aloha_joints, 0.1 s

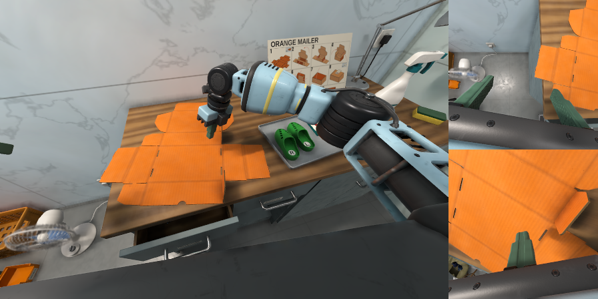R joints 109 14 -84 70 93 -81 20, 579 -14 94, -2 25 -97, 58 -79 -22, 0. L joints 50 89 0 122 87 -89 26, 431 451 264, 48 2 -88, -9 -99 -7, 100. Torso joints 432. Base. Head -8 50. Camera 177 -11 484, 64 -9 -77, -14 -99 0
[0.881, 1.557, -0.004, 2.133, 1.522, -1.557, 0.453, 0.91, 1.895, 0.244, -1.468, 1.225, 1.619, -1.417, 0.343, 0.00, 0.432, 0.000, 0.000, 0.000, -0.139, 0.873]

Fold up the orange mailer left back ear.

[0.973, 1.504, -0.063, 2.152, 1.529, -1.577, 0.407, 0.91, 1.903, 0.245, -1.465, 1.229, 1.620, -1.421, 0.347, 0.00, 0.429, 0.000, 0.000, 0.000, -0.139, 0.872]
